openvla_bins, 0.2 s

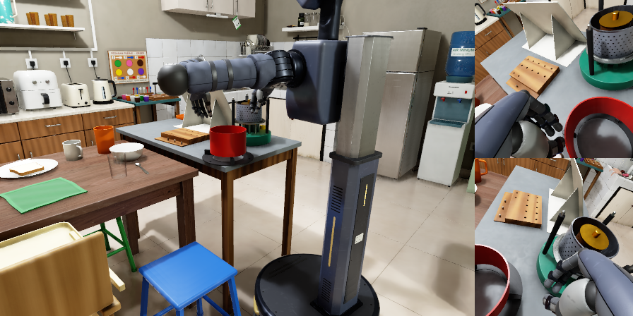R 81 -217 1439, -20 97 11, -43 -19 89, 7, tips 15 36 124, 24 58 126, 6 58 125, -10 40 66, -21 39 60. L -121 -189 1344, 28 92 28, 33 18 -93, 7, tips 15 -35 124, 21 -56 125, 4 -57 125, -12 -59 122, -27 -60 109. Base. Camera 1248, 0 -95 -32

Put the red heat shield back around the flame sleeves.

122 145 112 124 132 132 19 128 128 128 128 128 128 128 128 128 128 128 128 128 128 128 123 143 121 129 134 127 4 128 132 129 128 126 129 128 126 129 128 128 128 128 128 128 128 128 128
